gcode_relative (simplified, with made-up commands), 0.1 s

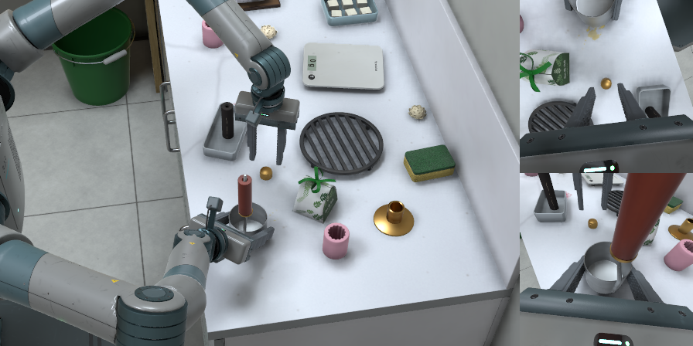R 599 -87 25, 52 63 -58, 77 -64 0, 79. L 657 66 68, -1 -1 -100, -93 36 0, 49. Camera 438 -1201 1495, 10 65 -76, 99 -15 1

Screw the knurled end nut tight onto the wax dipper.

T1 G91 G1 X0.0 Y0.0 Z0.0 A0.0 B0.0 C0.0 S69.2
